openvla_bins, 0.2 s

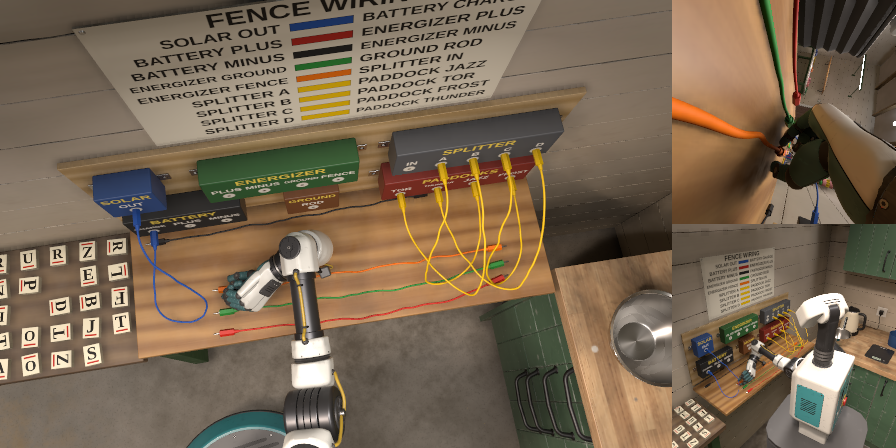R -227 138 1295, -81 -7 58, -27 93 -26, 12, tips 14 27 124, 15 66 126, 7 43 74, -10 40 66, -22 39 60. Base. Camera 1293, 0 -27 -96

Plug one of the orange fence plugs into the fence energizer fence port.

128 128 128 128 128 128 14 128 131 128 129 124 129 128 128 128 128 128 128 128 128 128 128 128 128
